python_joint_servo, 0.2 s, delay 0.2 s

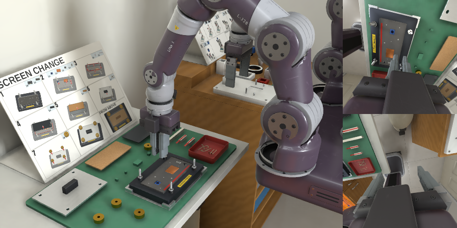R joints 0 -1 21 120 0 40 1, 345 -187 177, 0 0 -100, 0 -100 0, 94. L joints 0 13 31 108 -2 28 92, 390 191 87, -1 1 -100, 100 1 -1, 13. Torso joints 687. Base. Camera -127 947 682, 47 -75 -47, -84 -54 1
right.servo_j([-0.007, -0.015, 0.365, 2.097, -0.003, 0.694, 0.009])
right.gripper.move(0.094)
left.servo_j([-0.003, 0.233, 0.543, 1.877, -0.028, 0.493, 1.612])
left.gripper.move(0.013)
torso.move(0.687)
base.move(0.000, 0.000, 0.000)

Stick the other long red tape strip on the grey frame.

right.servo_j([-0.006, -0.015, 0.365, 2.097, -0.001, 0.695, 0.007])
left.servo_j([-0.174, 0.427, 0.457, 1.629, -0.008, 0.630, 1.764])
